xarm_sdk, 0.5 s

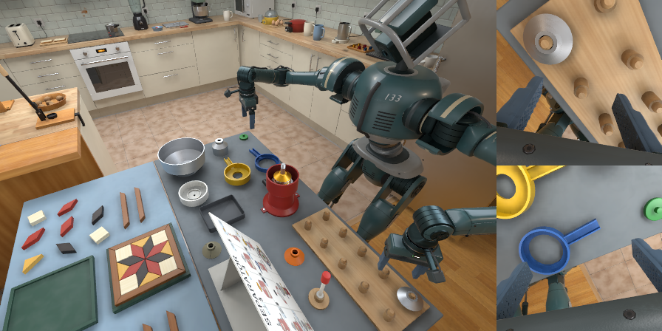R 400 -402 212, 1 0 -100, -20 -98 0, 110. L 355 382 105, 1 -1 -100, 71 -71 2, 77. Base. Camera 863 500 779, -35 -69 -64, -88 48 -4
right.set_servo_cartesian([400.1, -402.0, 211.8, 179.9, -0.4, -11.3])
right.set_gripper_position(850)
left.set_servo_cartesian([355.4, 381.5, 104.7, 179.1, 0.2, 44.9])
left.set_gripper_position(595)
base.move(0.0, 0.0, 0.0)

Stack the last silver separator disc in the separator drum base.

right.set_servo_cartesian([400.4, -402.3, 211.7, 179.9, -0.4, -11.3])
left.set_servo_cartesian([343.8, 440.7, 85.5, 179.1, -0.2, 44.9])
base.move(-0.2, 0.0, 0.0)
